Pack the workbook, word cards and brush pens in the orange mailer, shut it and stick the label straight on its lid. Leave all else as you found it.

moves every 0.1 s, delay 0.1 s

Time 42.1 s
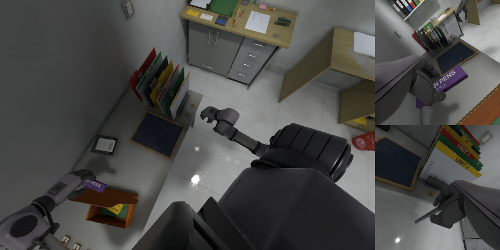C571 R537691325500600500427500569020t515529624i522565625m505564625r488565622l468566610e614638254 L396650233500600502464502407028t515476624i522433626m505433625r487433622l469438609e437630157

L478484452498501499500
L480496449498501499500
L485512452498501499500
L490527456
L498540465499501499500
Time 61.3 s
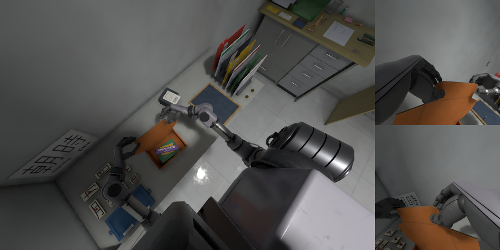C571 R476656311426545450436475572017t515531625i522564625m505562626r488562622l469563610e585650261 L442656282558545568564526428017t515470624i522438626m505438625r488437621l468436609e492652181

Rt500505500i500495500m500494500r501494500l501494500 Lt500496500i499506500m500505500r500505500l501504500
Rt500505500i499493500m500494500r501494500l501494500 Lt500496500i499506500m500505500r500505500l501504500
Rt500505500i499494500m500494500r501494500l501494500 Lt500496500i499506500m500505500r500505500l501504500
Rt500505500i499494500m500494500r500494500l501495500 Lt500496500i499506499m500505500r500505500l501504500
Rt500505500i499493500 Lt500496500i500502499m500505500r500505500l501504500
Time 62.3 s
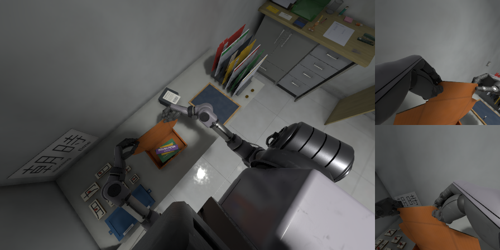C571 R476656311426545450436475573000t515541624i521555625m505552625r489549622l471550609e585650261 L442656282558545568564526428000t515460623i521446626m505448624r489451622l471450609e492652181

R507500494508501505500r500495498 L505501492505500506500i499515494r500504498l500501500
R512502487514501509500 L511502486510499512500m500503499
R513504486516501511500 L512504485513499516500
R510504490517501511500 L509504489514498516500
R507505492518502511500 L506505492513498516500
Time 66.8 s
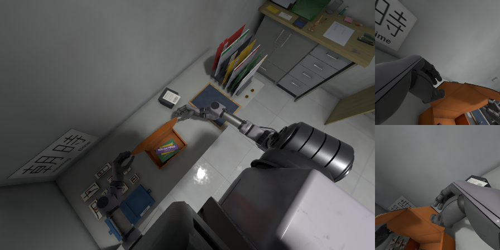C571 R492681324418521447446499584020t515529624i522564626m505564625r488564622l468565610e601643279 L427681268563520575577501436020t515471624i522435625m505436625r488435622l468435609e473649164

hold
hold
Rt500501500i500497500m500499500r500498500l501497500 Lt500499500i500502500m500501500r500502500l500501500
Rt500504500i499494500m500495500r500494500l501494500 L500500500t500496500i500505500m500504500r500505500l501505500
Ri499494500l501494500
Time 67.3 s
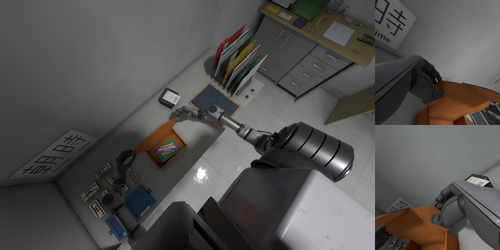C571 R490681323417521449448500585018t515530624i522563626m505563625r488563622l468564610e599644274 L429680270561521577578500438019t515470624i522436625m505436625r488436622l468435609e478650165

Rt500504500i499494499m500495500r501494500l501494500 Lt500496501i499505500m500504501r500505500l501505500
Rt500504500i499494499m500495500r501494500l501494500 Lt500497500i499505500m500504500r500505500l501505500
Rt500504500i499495500m500495500r501494500l501494500 Lt500496500i499505500m500505500r500505500l501505500
Rt500504500i500496500m500495500r501494499 Lt500495500i499506500m500505500r500505500l501505500
Rt500504500i500496500m500495500r500499499 Li499506500m500505500r500505500l501505500
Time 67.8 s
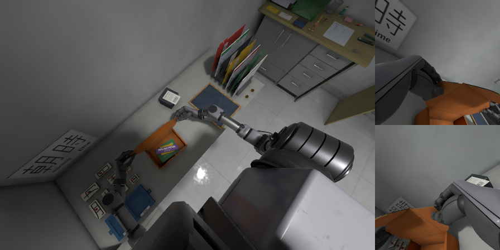C571 R490681323417521449448500585003t515536624i521554625m505555625r489554622l471554610e599644274 L429680270561521577578500438005t515464624i521444626m505443625r488444622l470444609e478650165

Rt500501500i500499500m500500499r500498499l500498500 Lt500495500m500505500r500501500
Rt500506498i500497499m500500499l501497500 Lt500496498i500503498m500500499r500502499l501504500
Rt501511496i500495498m500499499 Lt501490496i500504497m500500498r500503499
Rt501514495i499493497m500497499r500497499 Lt502485494i499507497m500502498r500503499
R500500498500502500500 L501500499499499500500l500501500
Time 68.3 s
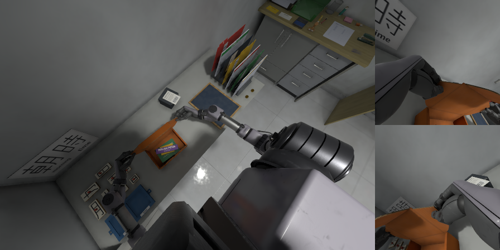C571 R490681323417521449448500585000t515538624i521552625m505553625r489554622l471550610e599644274 L429680270561520577578500438000t515461624i521448625m505446624r489446622l471450609e478650165

R504500490500508500500i499492497m500496499l500498500 L509500494499492500500i499508497m500503499r500504498
R509499480500515500500 L518499489500485500500
R510500474499519500500t502512496 L524499487501481499500
R505499476500519500500t502509497i499494497m500497498 L523499492501481499500t502491497i500506498m500502499r500502499
R499498479500514501500t501503499i500497499m500499499r500499500l500501500 L521499498501486500500t501497499i500502499m500501499r500501500
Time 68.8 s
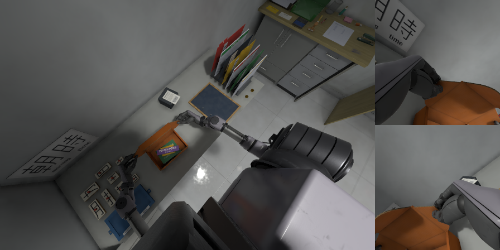C571 R493680317408521467466500594000t515539624i521552626m505553625r489553622l472548610e603644261 L434680266544521587589500455000t514460624i521447626m505446625r489447621l471450609e491650160

R496499480500509501500t500499500i500499500m500501500r500501500 L521499501500492500500t500501500i500501500m500499500r500499501
R495500481i500499500r500503501l500502500 L520500503500496499500t500501500i500501499r500498501l500499500
R494500483500500500500t499499500i500499499m500501500 L518500504500499499500t500501500i500501499m500498500r500498500l500498500
R493500484500496500500i500499499m500502500r500503500l500502500 L517500506500504500500i500501499m500498500r500498500
R491500485500491500500t500500499i500501499m500503500r500504500l499504500 L516500507500509500500t500501499i500500499m500497500r500496500l499496500
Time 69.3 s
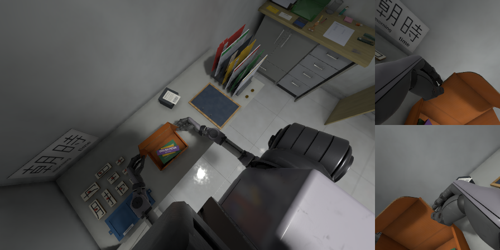C571 R492680308405521477477500597006t515533625i521556626m505555625r489554622l471550610e599644242 L443680266534521591594499465007t515466625i521443626m505444624r489446622l471449609e509648162

R489501489500486500500t500498498i501508499m500508500r499508500l498508500 L513501510501514500500t499502499i501495499m500493500r499492500l498491500
R489501492500482500500t500496498i501509498m500511500r499508499l497512501 L510501511501519500500t499505498i501491498m500489500r499489500l498489500
R489500495500479500500t500491498i501511497m500512500r499508499l496517500 L507500511500521500500t500508499i501491498m500489501r499489500l497488500
R492499497500480500500t500489501i501514498m500510501r499509500 L504499508499520500500t500512499i501489498m500490501r499491500l497486500
R500499501501483499500t500489501i502516498m500510500r499511501l497513499 L500499501499517501500t501511500i501488498m500490500r499490500l498489500
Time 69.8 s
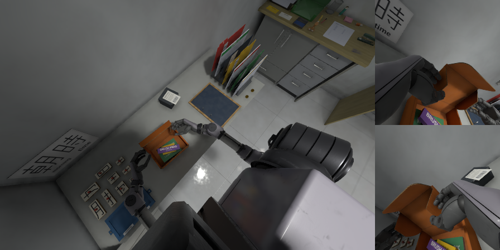C571 R488680303415520452451500587030t515524623i523569624m505568625r488565621l468567610e598646250 L449680269558521579581500441031t515476624i523428625m505431625r487432622l468435609e501650164

R509499506501486498500i501514499m500508500r499511500l498509500 L493499492499515501500i501490498m500493500r499491500l498490500
R519500522501487498500t500497500i501509500l499506500 L476500484498513502500t500502501i501493499l499494500
R524500539502487498500i500504501 L458500481498513502500i500498500
R515498552502488498500i500501502r500501500 L448499491499511502500i500503502
R504498551502490498500i499494502 L449498501499510502500i499506502
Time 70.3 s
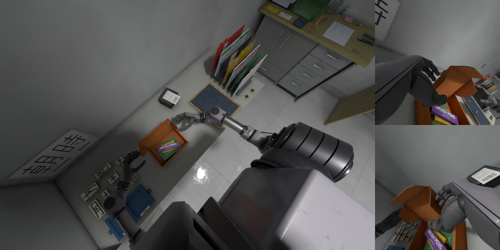C571 R496680315431525432430500571051t515516624i524586624m505578625r486578621l466578610e603642279 L436680263576524560562500422049t515484624i524417624m505423625r486422622l466423610e473649162

R499499533501494499500i499492501 L466499505
R500500513
L502502498499500500500
hold
R497500501500500500500 L500499504
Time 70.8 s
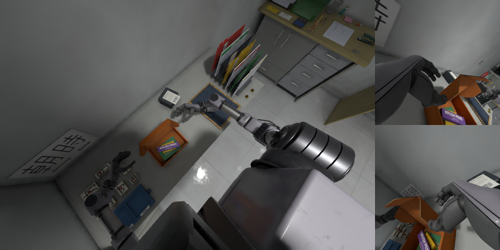C571 R496680324435526429426500568047t515516624i523578625m505578625r486578621l465578610e599641287 L428680264579526556558500419046t515484625i523422625m505423625r486422622l466422610e464647167

R488500502499495498500 L508500515498501499500
R479500502499490497500 L516500527497502499500
R474499501500488497500 L516499531497505500500
R477499497501489498500 L513499526498508501500
R483500490502490498500 L514500515499509502500
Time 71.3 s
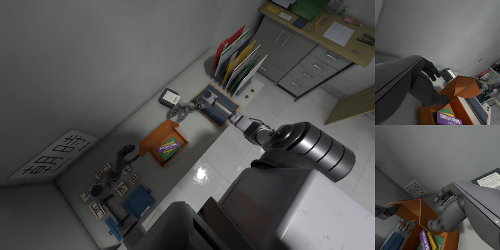C571 R488680324446527421418503557047t515516624i523578625m505578625r486578621l465578610e588644289 L433680274582527551554497416046t515484625i523422625m505423625r486422622l466422610e468649176

R488500486502491499500 L517500509499510502500
R490500485502490499500 L519500508499510502500
R489500486503489499500t501501500 L518499510499511502500
R486499488503489499500 L517499513499511503500t501500500
R488499488503490500500 L515499513500510504500
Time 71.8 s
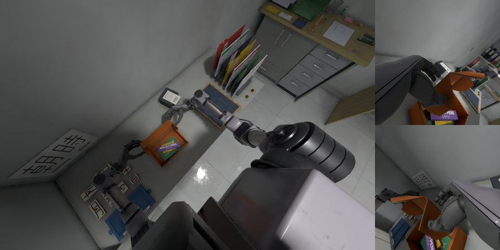C571 R481680316463532413408503540047t515515624i523578625m505578625r486578621l465578610e574646290 L443680279589531533536497407046t514484624i523422625m505423625r486422622l466422610e469649189

R498500485507493505500i500499501 L517501502505507507500
R511503482512497510500 L519503489510503511500
R519507478514500513500 L522507480513500513500
R520509479514501513500t501502501 L521509481515499513500t501499500
R516509484513500513500 L516510484515500513500
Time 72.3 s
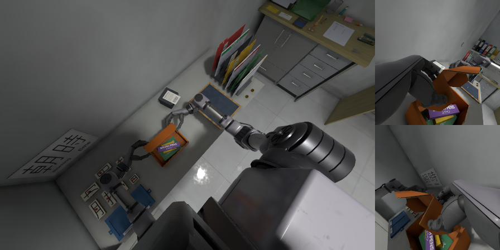C571 R485682308463541417407484533046t515516624i523577626m505578625r486578621l465578610e578647285 L451682276585541533529515406047t515484624i523422625m505423625r486422622l466422610e474650186

R514511486514500514500 L514511485514500513500
R513513486514500514500t500501500i500499499 L513513486514500513500
R513515486514500513500 L513514486514500513500i500501501
R511516488513500513500 L511515488514500513500
R511517490513500514500i500498500 L510517489514500513500t500499500i500502500
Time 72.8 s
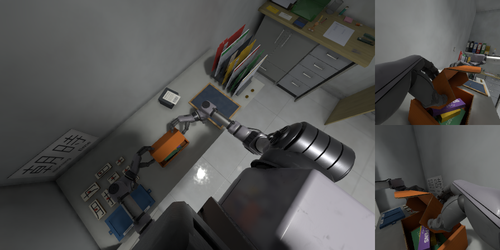C571 R491688302452551429414455526046t516517625i523578625m505578625r486578621l465578610e588647279 L457688269574550545522545413047t515484624i523421626m505423625r486422622l466422610e481652176

R510518491514500514500t499500499 L509518491514500513500
R510517493514500513500t499498499i500499500m500501500r500501500l500502500 L508518492513500513500
R514505500509501510500t499494499i500504500m500505500r500505500l499505500 L505511495508500508500i500502500
R521491507505502508500t500490500i501508500m500508500r499508500l499507500 Lt500498500
R525475503503503508500t501489500i501509500m500508500r499508500
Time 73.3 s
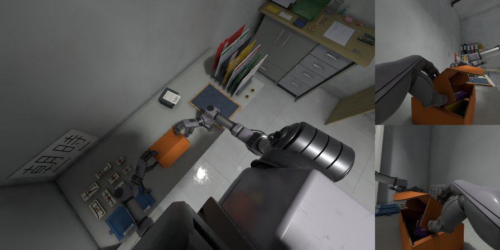C571 R497694300440552440427433515053t514513624i524580625m505581625r486581621l465582610e591647277 L460695265564553555512564424047t515484624i523422626m505422625r486422622l466422610e483652172

R523464493503502508500t501494500 L501501500500500500500
R522457484503502508500t500499500i500502500l500502500
R519456482503501508500 Li500503500
R510464478503501507500l500502500
R497473473502501506500
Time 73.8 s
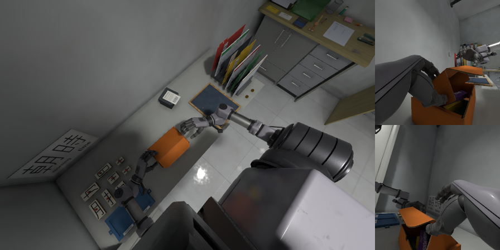C571 R508675295431548445437423513067t515506624i524587625m505587625r486587621l464587610e611637278 L460695265564553555511565425047t515484624i523422626m505422625r486422622l466422610e482651172

R482486467 Li500503499m500502500
R471496464500500502500
R465501463 Li500503499
R467503466
R475503475 Li500503500
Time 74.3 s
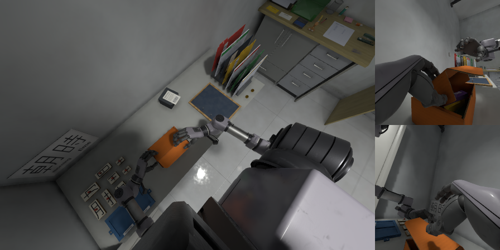C571 R496670278428545447441420512066t515506624i524587625m505587625r486587621l463588609e608642262 L460695265564553555511565424046t515484624i523423625m505422625r486422622l466422610e483652172

R483503484
R491502492
Lt500499499
hold
hold
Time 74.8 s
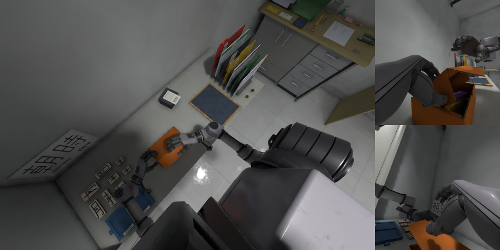C571 R490671272428545447441420512066t515506624i524587625m505587625r486587621l463588609e598646250 L460695265564553555511565424047t515484624i523423625m505422626r486422622l466422610e482652172

Li500503500
Lt500498500
hold
R500505499 L498500498498499498500t500502501i500499500m500497499r500496500l499496500
R500514497499500500500 L493499494493497494500i500498500
R499518496 L487497494489496491500t500502501i500498500m500497500
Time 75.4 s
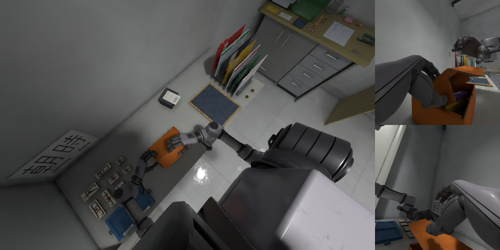C571 R490674271429545446441421513066t515506624i524587625m505587625r486587621l463588609e597646250 L459695264565553554515561422051t515486624i523421625m505420625r486419622l465419610e482651170

R499515497501500501500 L482493500487496488500t500502500i500499500
R500511499503500501500 L479488509487496487500i500499500
R500506501502501501500 L479485515487497487500
R500504500501501501500 L481484519487497488500i500499500
R500503500 L482484521486497487500
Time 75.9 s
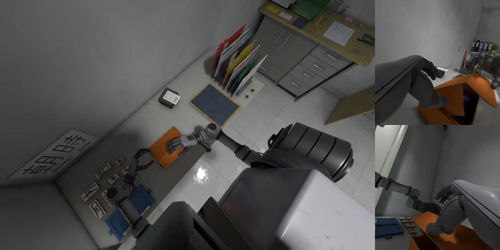C571 R489679271427545448442419512065t515508624i524587625m505587625r486587621l463588609e596647250 L450690267573550547530539413054t515488624i524420625m505419625r486418622l465419610e479651172

R500502500502500500500 L487488523486498488500
R500502500502500501500t500498500 L494495524485499488500
R500503500 L503502525485500488500
R500503500501501501500t499497500 L509507526485500488500
R500503500 L513510526486500489500
